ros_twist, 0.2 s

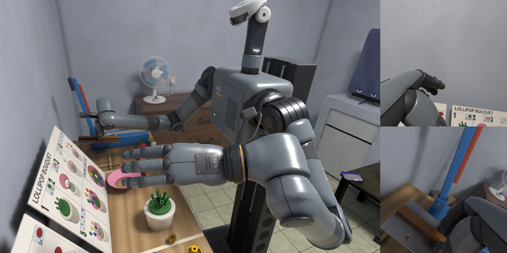R 596 -360 901, 13 -3 -99, 5 -100 3, 13, tips 17 32 123, 25 62 125, 6 62 125, -14 43 56. L 443 318 1174, 44 -73 -52, -89 -30 -33, 96, tips 17 13 122, 29 -106 123, 6 -107 125, -18 -107 121. Base. Camera 506 667 1415, -31 -85 -42, -95 32 5

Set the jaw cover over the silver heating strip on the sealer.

right_twist: {linear: {x: -0.186, y: -0.080, z: 0.094}, angular: {x: -0.03, y: -0.33, z: 0.07}}
right_gripper: {position: 0.000}
right_thumb: {thumb_x: 0.000, thumb_y: 0.000, thumb_z: 0.000}
right_index: {index_x: 0.000, index_y: 0.000, index_z: 0.000}
right_middle: {middle_x: 0.000, middle_y: 0.000, middle_z: 0.000}
right_ring: {ring_x: 0.000, ring_y: 0.000, ring_z: 0.000}
left_twist: {linear: {x: 0.000, y: 0.000, z: 0.000}, angular: {x: 0.00, y: 0.00, z: 0.00}}
left_gripper: {position: 0.096}
left_thumb: {thumb_x: 0.000, thumb_y: 0.000, thumb_z: 0.000}
left_index: {index_x: 0.000, index_y: 0.000, index_z: 0.000}
left_middle: {middle_x: 0.000, middle_y: 0.000, middle_z: 0.000}
left_ring: {ring_x: 0.000, ring_y: 0.000, ring_z: 0.000}
cmd_vel: {linear: {x: 0.000, y: 0.000}, angular: {z: 0.00}}
